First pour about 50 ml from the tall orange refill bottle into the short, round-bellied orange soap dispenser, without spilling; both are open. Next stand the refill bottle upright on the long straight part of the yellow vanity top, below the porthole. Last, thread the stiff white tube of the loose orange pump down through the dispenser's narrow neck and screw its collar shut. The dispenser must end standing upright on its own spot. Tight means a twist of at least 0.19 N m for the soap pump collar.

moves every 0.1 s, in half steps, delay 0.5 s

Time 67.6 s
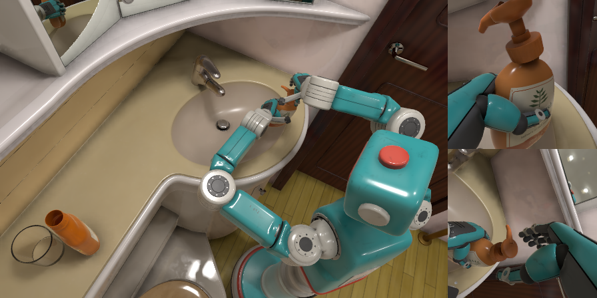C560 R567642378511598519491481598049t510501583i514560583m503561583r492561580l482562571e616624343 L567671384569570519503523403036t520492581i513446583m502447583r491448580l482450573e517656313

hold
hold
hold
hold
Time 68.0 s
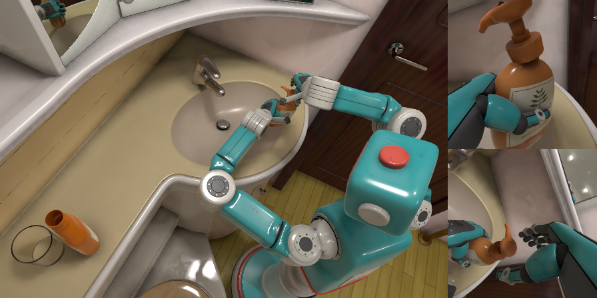C560 R567642378511598519491481598049t510501583i514560583m503561583r492561580l482562571e617624343 L567672384569570519503523403036t520492581i513446583m502447583r491448580l482450573e517656313

L505498496
hold
R504502499500506500500
R502502503502514499500e478516504
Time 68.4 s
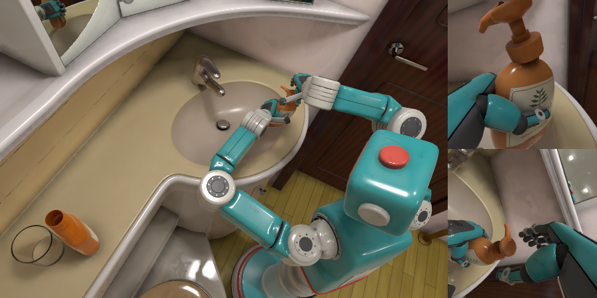C560 R567642378511598519491481598049t510501583i514560583m503561583r492561580l482562571e617624343 L567672384569570519503523403036t520492581i513446583m502447583r491448580l482450573e517656313

R500504507500526497500
R499508513498538497500
R499512513498540497500
R501518512499536498500
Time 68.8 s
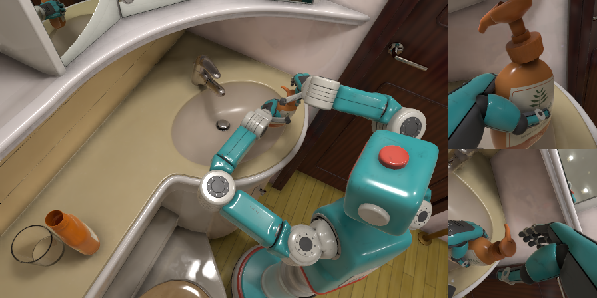C560 R567642378511598519492481598049t510501583i514560583m503561583r492561580l482562571e617624343 L567672384569570519503523403036t520492581i513446583m502447583r491448580l482450573e517656313

R507524510502524499500
R512532506502512499500
R514536502500504500500
R513538501e516518528
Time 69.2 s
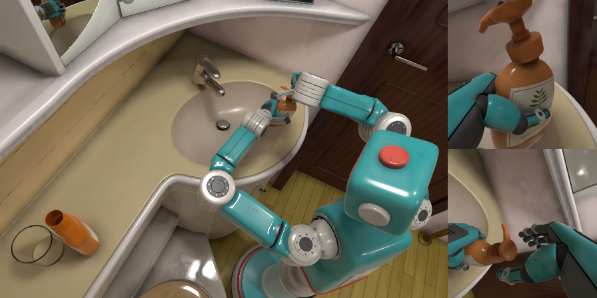C560 R567644381517597515515482597049t510501583i514560583m503561583r492561580l482562571e607628340 L567672384569570519503523403036t520492581i513446583m502447583r491448580l482450573e517656313

R510532500
R510522500
R509512499
hold
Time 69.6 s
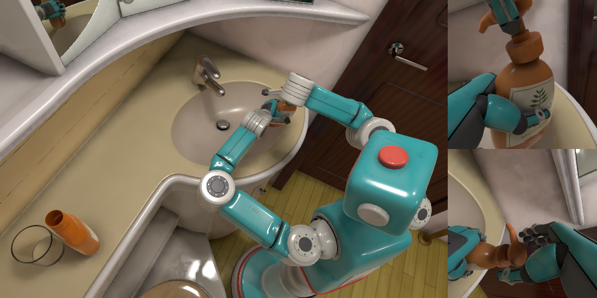C560 R568650383520597513526482595049t510501583i514560583m503561583r492561580l482562571e605631342 L567672384569570519503523403036t520492581i513446583m502447583r491448580l482450573e517656313

R503500498
hold
hold
Rt500506500i500494500m500492500r500492500l500494501
